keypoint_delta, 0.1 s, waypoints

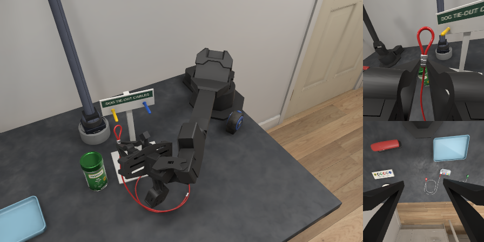R -547 454 245, -3 100 3, 86 1 51, 66. L -142 568 501, -77 27 57, 63 35 69, 10. Camera 774, 1 69 72, 100 -1 0

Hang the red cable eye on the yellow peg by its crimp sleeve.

R500500500 L496517505497475506508482518
